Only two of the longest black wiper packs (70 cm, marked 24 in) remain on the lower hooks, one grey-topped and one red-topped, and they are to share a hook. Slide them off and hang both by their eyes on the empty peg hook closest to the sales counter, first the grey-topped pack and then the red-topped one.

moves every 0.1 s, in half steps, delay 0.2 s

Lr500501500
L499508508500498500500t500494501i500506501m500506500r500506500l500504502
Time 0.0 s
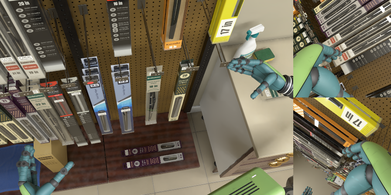C564 R574691357412482456457490590096t515488623i521606624m504606625r487607622l472604602e677771338 L441683293533489594594498466096t515512623i521394624m504394625r487393622l472396602e425771240

L499520520499496501500t500489501i500511501m500512500r500512500l500509504
L499536538497492500500t500488501i500512501m500512500r500512500
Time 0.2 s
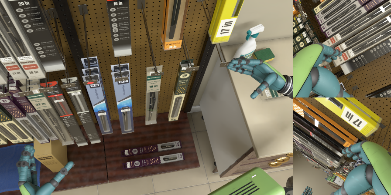C564 R574691357412482456457489590096t515488623i521606624m504606625r487607622l472604602e677771338 L441684294533489594594498467096t515511623i521396625m504395625r487395622l472397603e426771240

L498552555497488500500t500487500i500512500m500512500r500512500
L499562565496486501500t500488500i500511500m500512500r500512500l501505503
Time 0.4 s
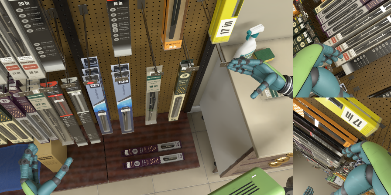C564 R574691357412482456457490590096t515488623i521606624m504606625r487607622l472604602e677771338 L441688297530490595595497470082t515502624i521405626m504404625r488404622l472403606e426774242

L499568571496484501500t500498500i500499500m500501500r500505500l501507503
L497570572496482501500t500489500i500505500m500503500r500506500l501510503
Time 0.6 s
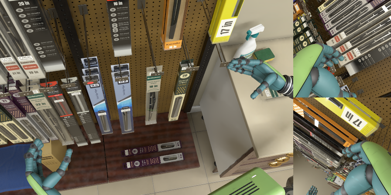C564 R574691357412482456457490590096t515488623i521606624m504606625r487607622l472604602e677771338 L440694305525491596597497475067t515494624i521413626m504412625r488412622l472405607e428779243

L497570572496484501500t500498500i500503500m500503500r500502500l500506501
L497570572496484501500t500497500i500503500m500505500r500503500l500504500
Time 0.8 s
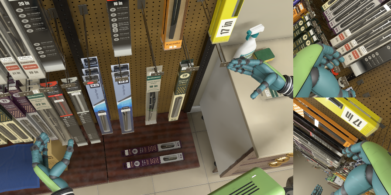C564 R574691357412482456457490590096t515488623i521606624m504606625r487607622l472604602e677771338 L440702313518493598598497482066t515492625i521412626m504412625r488414622l473411609e429785244

L497568572496484501500t500498500i500501500m500501500
L497570572496484501500t501485498i500507499m500503499e505510488
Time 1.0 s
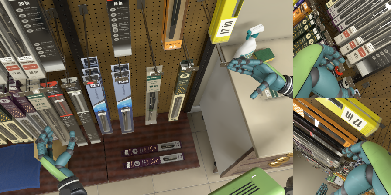C564 R574691357412482456457490590096t515488623i521606624m504606625r487607622l472604602e677771338 L439710321512494599599498488058t515489625i521416626m504416625r488416622l473415609e431789244

L497570572496482501500t499500500i500502500m500502500
L497570572496482501500t500504500
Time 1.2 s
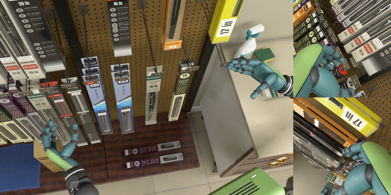C564 R574691357412482456457490590096t515488623i521606624m504606625r487607622l472604602e677771338 L439718329506496600600498494053t515485624i521418625m504416625r488417622l473415609e432790242

L497568572496484501500i500498500
L496568571496484501500
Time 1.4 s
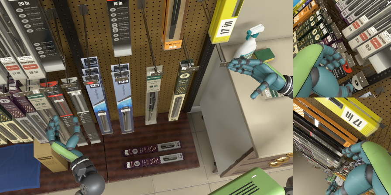C564 R574691357412482456457490590096t515488623i521606624m504606625r487607622l472604602e677771338 L438726338499498600600498501052t515485624i521418626m504418625r488417622l473415609e432790242

L494570572496482501500
L496570571496484501500
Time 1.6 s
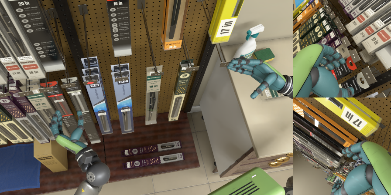C564 R574691357412482456457490590096t515488623i521606624m504606625r487607622l472604602e677771338 L437733345493499600600499507055t515488624i521418625m504418625r488417622l473415609e431789245

L499566568496486501500
L500552554497488500500e521532554
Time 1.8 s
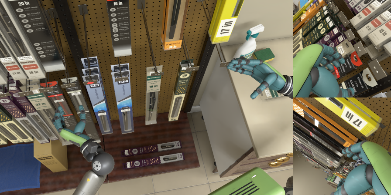C564 R574691357412482456457490590096t515488623i521606624m504606625r487607622l472604602e677771338 L437741353487501599599499513056t515488624i521418625m504418625r488417622l473415609e432791251

L499536538497490500500e515520538
L500520521
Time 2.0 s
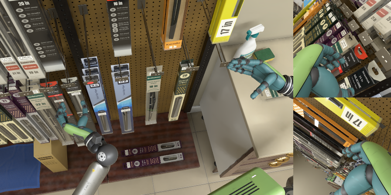C564 R574691357412482456457490590096t515488623i521606624m504606625r487607622l472604602e677771338 L436747360482502598598500518056t515488624i521418625m504418625r488417622l473415609e435795257

L499510508
hold
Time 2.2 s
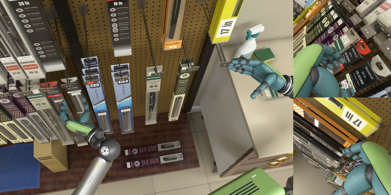C564 R574691357412482456457490590096t515488623i521606624m504606625r487607622l472604602e677771338 L436750363480502598598500520056t515488624i521418625m504418625r488417622l473415609e436796260

hold
L500500503
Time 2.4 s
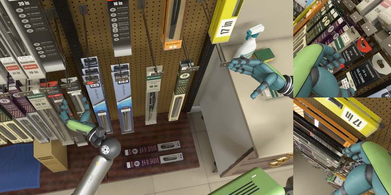C564 R574691357412482456457490590096t515488623i521606624m504606625r487607622l472604602e677771338 L436750363480502598598500520056t515488624i521418625m504418625r488417622l473415609e436797260

L499498514
L498498525
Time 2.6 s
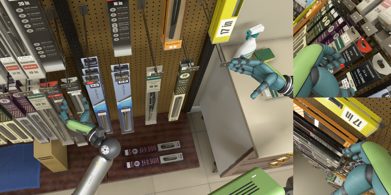C564 R574691357412482456457490590096t515488623i521606624m504606625r487607622l472604602e677771338 L436750363480503598598500520056t515488624i521418625m504418625r488417622l473415609e436797260

L497500532500498500500
L495500534
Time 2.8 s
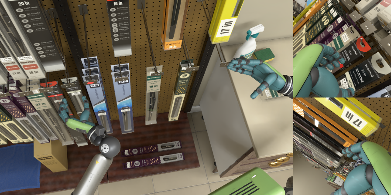C564 R574691357412482456457490590096t515488623i521606624m504606625r487607622l472604602e677771338 L436749366480502598598500520056t515488624i521418625m504418625r488417622l473415609e437797263

L495500531e506498524
L494500527
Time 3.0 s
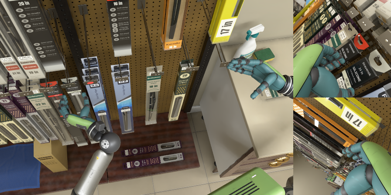C564 R574691357412482456457490590096t515488623i521606624m504606625r487607622l472604602e677771338 L435749370479503598598500521056t515488624i521418625m504418625r488417622l473415609e438798267

L494500524
L496502520
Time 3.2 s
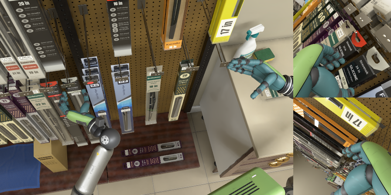C564 R574691357412482456457490590096t515488623i521606624m504606625r487607622l472604602e677771338 L435749373479503598598500521056t515488624i521418625m504418625r488417622l473415609e439798269

L497500511
hold
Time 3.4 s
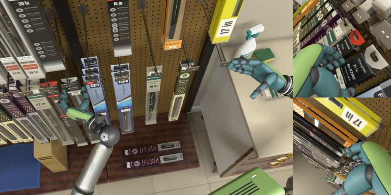C564 R574691357412482456457490590096t515488623i521606624m504606625r487607622l472604602e677771338 L434750375479503598598500521056t515488624i521418625m504418625r488417622l473415609e439798271

hold
Lt500497500i500503500m500503500r500503500l500503500
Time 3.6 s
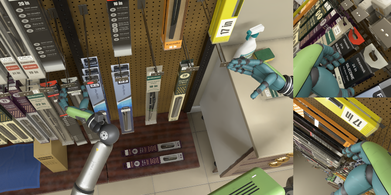C564 R574691357412482456457490590096t515488623i521606624m504606625r487607622l472604602e677771338 L434749375479503598598500521056t515488624i521418625m504418625r488417622l473415609e439798271

Lt500495500i500505500m500505500r500505500l500505500
Lt500495500i500505500m500505500r500505500l500505500
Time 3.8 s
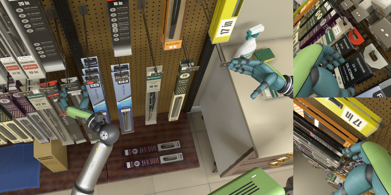C564 R574691357412482456457490590096t515488623i521606624m504606625r487607622l472604602e677771338 L434750375479503598598500521055t515488624i521419625m504418625r488418622l473416609e439798271

Lt500499500i500501500m500501500r500506500l500505500
Lt500495500i500501500r500504500
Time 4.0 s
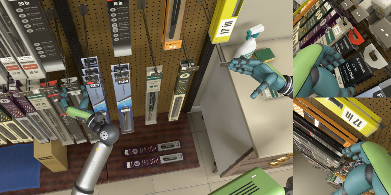C564 R574691357412482456457490590096t515488623i521606624m504606625r487607622l472604602e677771338 L434750375479503598598500521051t515487624i521421625m504421626r488421622l473420609e439798271

Lt500490499i500503500m500501499r500501500
Lt500487498i500505499m500502499r500502500
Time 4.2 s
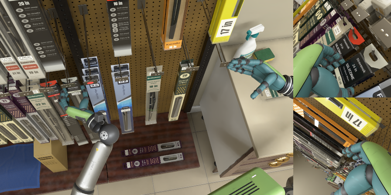C564 R574691357412482456457490590096t515488623i521606624m504606625r487607622l472604602e677771338 L434750375479503598598500521051t515487625i521421625m504421626r487423622l473423609e439798271

hold
Lt500489499i500507500m500505500r500503499l500502500
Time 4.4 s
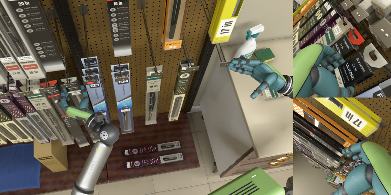C564 R574691357412482456457490590096t515488623i521606624m504606625r487607622l472604602e677771338 L434750375479503598598500521048t516485624i521422625m504421625r487422622l473423609e439798271

Li500507500
Lr500503499
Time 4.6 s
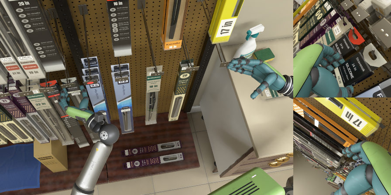C564 R574691357412482456457490590096t515488623i521606624m504606625r487607622l472604602e677771338 L434750375479503598598500521047t516484624i521422625m504422625r487422622l473424609e439798271

Lm500503499
hold
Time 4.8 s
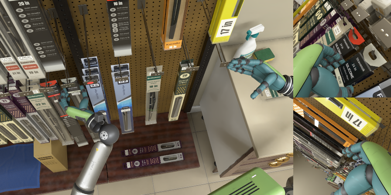C564 R574691357412482456457490590096t515488623i521606624m504606625r487607622l472604602e677771338 L434750375479503598598500521045t516484624i521423626m504423625r487423621l473425609e439798271

hold
hold
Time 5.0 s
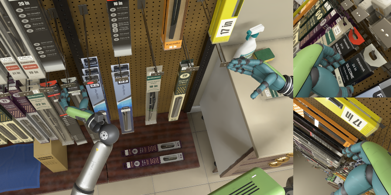C564 R574691357412482456457490590096t515488623i521606624m504606625r487607622l472604602e677771338 L434750375479503598598500521045t516484624i521423626m504423625r487424621l473425609e439798271

hold
hold
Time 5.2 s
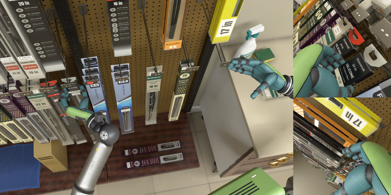C564 R574691357412482456457490590096t515488623i521606624m504606625r487607622l472604602e677771338 L434750375479503598598500521045t516484624i521423626m504423625r487424621l473425609e439798271

hold
hold
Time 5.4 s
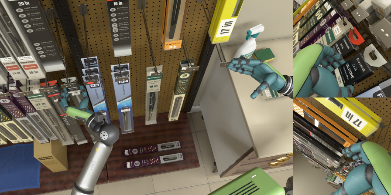C564 R574691357412482456457490590096t515488623i521606624m504606625r487607622l472604602e677771338 L434750375479503598598500521045t516483624i521423626m504423625r487424621l473425609e439798271

hold
hold
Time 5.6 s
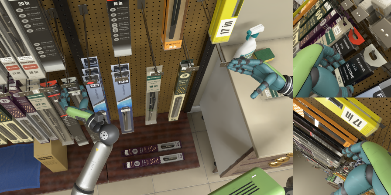C564 R574691357412482456457490590096t515488623i521606624m504606625r487607622l472604602e677771338 L434750375479503598598500521045t516483624i521424626m504423625r487424621l473425609e439798271

hold
hold
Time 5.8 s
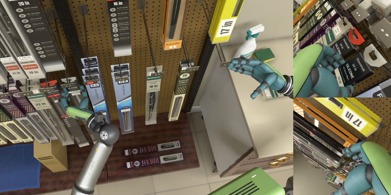C564 R574691357412482456457490590096t515488623i521606624m504606625r487607622l472604602e677771338 L434750375479503598598500521045t516483624i521424626m504423625r487424621l473425609e439798271

hold
hold
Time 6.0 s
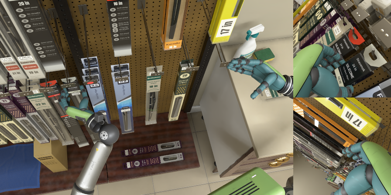C564 R574691357412482456457490590096t515488623i521606624m504606625r487607622l472604602e677771338 L434750375479503598598500521045t516483624i521424626m504423625r487424621l473425609e439798271

L503498492
L507496483
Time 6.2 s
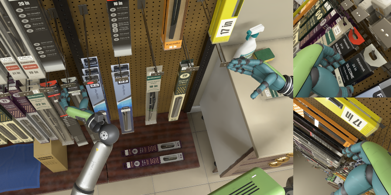C564 R574691357412482456457490590096t515488623i521606624m504606625r487607622l472604602e677771338 L434750375479503598598500521045t516483624i521424626m504423625r487424621l473425609e439798271

L507494481
L505492482
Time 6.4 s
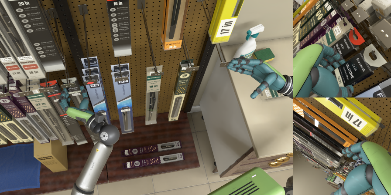C564 R574691357412482456457490590096t515488623i521606624m504606625r487607622l472604602e677771338 L435749374479503598598500521045t515483624i521424626m504423625r487424621l473425609e439798270

L505492482
L505494479e491492487
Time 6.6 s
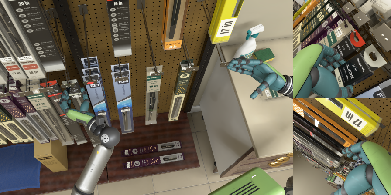C564 R574691357412482456457490590096t515488623i521606624m504606625r487607622l472604602e677771338 L436748371479503598598500521045t515483624i521424626m504423625r487424621l473425609e439798269

L506498473e489492478
L509504465e491496468
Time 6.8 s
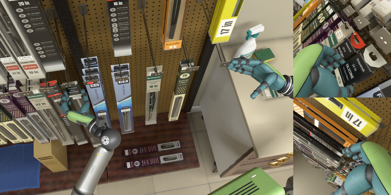C564 R574691357412482456457490590096t515488623i521606624m504606625r487607622l472604602e677771338 L436748369479503598598500521045t515483624i521424626m504423625r487424621l473425609e438797267

L516508449e490498455
L530512441e493502456
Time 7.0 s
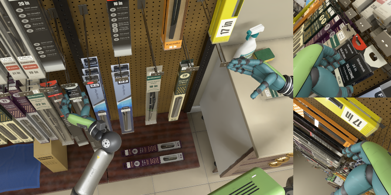C564 R574691357412482456457490590096t515488623i521606624m504606625r487607622l472604602e677771338 L437749364479503598598500521045t515483624i521424626m504423625r487424621l473425609e437797264

L556512461e509514498
L583510491e527528548
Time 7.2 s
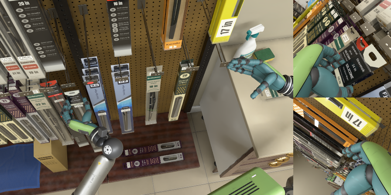C564 R574691357412482456457490590096t515488623i521606624m504606625r487607622l472604602e677771338 L440750359479503598598500521045t515483624i521424626m504423625r487424621l473425609e436797259

L598506512e542534583
L601504520500502500500e551530594
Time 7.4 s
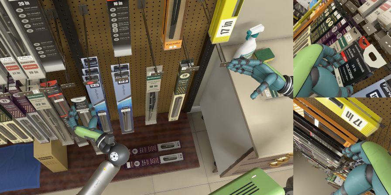C564 R574691357412482456457490590096t515488623i521606624m504606625r487607622l472604602e677771338 L449751357479503598598500521045t514483624i521424626m504423625r487423621l473425609e439800264

L601504523500504500500e570538593
L602504524500504500500e597556588
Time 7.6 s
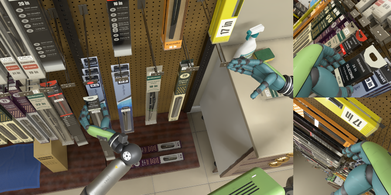C564 R574691357412482456457490590096t515488623i521606624m504606625r487607622l472604602e677771338 L460752359480503598598500520045t515483624i521424626m504423625r487424621l473425609e444803274

L602504524500506500500e620566578
L601504523500506500500t502490499m500502500r501502500e630562562
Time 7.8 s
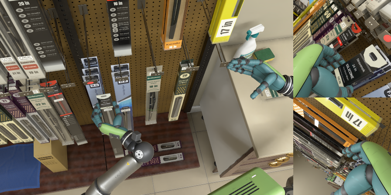C564 R574691357412482456457490590096t515488623i521606624m504606625r487607622l472604602e677771338 L471752362481503598598500519045t515483624i521424626m504423625r487423621l473425609e454809284

L599506522500508500500e635554546
L601506523500508500500e621538537
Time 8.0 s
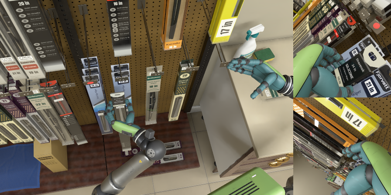C564 R574691357412482456457490590096t515488623i521606624m504606625r487607622l472604602e677771338 L482753365483503599599500517045t515483624i521424626m504423625r487424621l473425609e468816291

L601504523500508500500
L599504524500508500500
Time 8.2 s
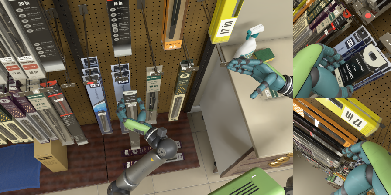C564 R574691357412482456457490590096t515488623i521606624m504606625r487607622l472604602e677771338 L494753367486503599599500514045t515483624i521424626m504423625r488424621l473425609e482821296

L599504524500510500500e563494532
L601506523499510501500e558490529
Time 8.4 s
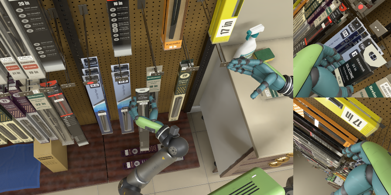C564 R574691357412482456457490590096t515488623i521606624m504606625r487607622l472604602e677771338 L505754370489503599599500511045t515483624i521424626m504423625r488424621l473425609e491821299

L599506522499508501500e561490526
L599504522500508500500e548478533
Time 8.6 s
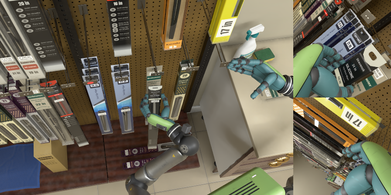C564 R574691357412482456457490590096t515488623i521606624m504606625r487607622l472604602e677771338 L516754372492504600600501508045t515483624i521424626m504423625r488424621l473425609e497820303

L601504523499510499500e524458548
L598504523499510499500e511444557
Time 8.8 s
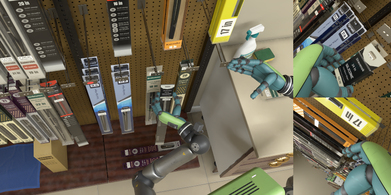C564 R574691357412482456457490590096t515488623i521606624m504606625r487607622l472604602e677771338 L528755375495504600600501505045t515483624i521424626m504423625r488424621l473425609e503818306

L598504523499510501500e515438556
L599504524499508501500e528440550
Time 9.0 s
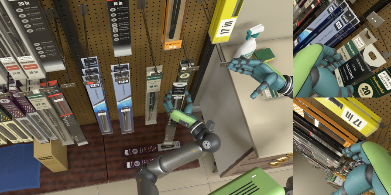C564 R574691357412482456457490590096t515488623i521606624m504606625r487607622l472604602e677771338 L539755377498504600600500502045t515483624i521424626m504423625r488424621l473425609e505812313

L598504523497508500500e549452537
L598504523497508500500e559464525
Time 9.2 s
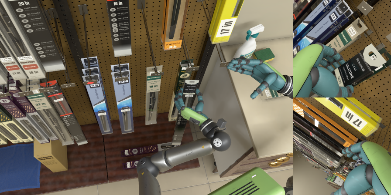C564 R574691357412482456457490590096t515488623i521606624m504606625r487607622l472604602e677771338 L550756380501504600600501499045t515483624i521424626m504423625r488424621l473425609e508805318

L595504520499508499500e563468516
L588504518500506500500e559468515
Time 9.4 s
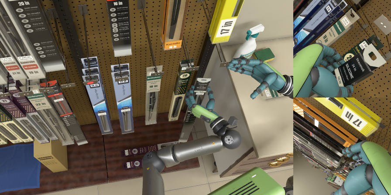C564 R574691357412482456457490590096t515488623i521606624m504606625r487607622l472604602e677771338 L564756383504505600600501496045t516483624i521424626m504423625r488424621l473425609e515801321

L567502515e545472511
L542502511e528480507
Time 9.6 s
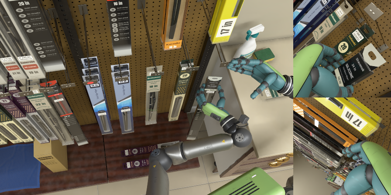C564 R574691357412482456457490590096t515488623i521606624m504606625r487607622l472604602e677771338 L571757385506505600600501494045t516483624i521424626m504423625r488424621l473425609e521797323

L520500504
L506500500
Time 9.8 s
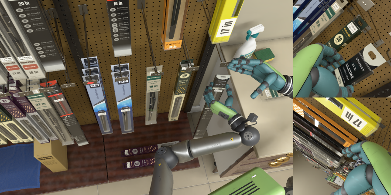C564 R574691357412482456457490590096t515488623i521606624m504606625r487607622l472604602e677771338 L576757386506505600600501494045t516483625i521424626m504423625r488424621l473425609e525795324

L500500500500502500500
hold
